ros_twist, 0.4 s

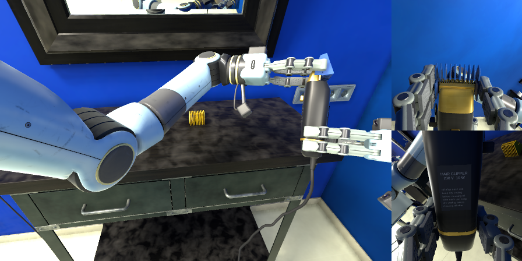R 529 72 140, -23 96 -15, 83 12 -55, 39. L 600 99 252, 23 -97 10, -82 -14 55, 49. Camera 143 54 362, 67 51 -54, 60 -80 0

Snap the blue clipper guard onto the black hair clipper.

right_twist: {linear: {x: -0.001, y: -0.001, z: -0.004}, angular: {x: 0.00, y: 0.00, z: 0.00}}
right_gripper: {position: 0.030}
left_twist: {linear: {x: -0.005, y: -0.003, z: -0.010}, angular: {x: -0.01, y: 0.01, z: 0.00}}
left_gripper: {position: 0.040}
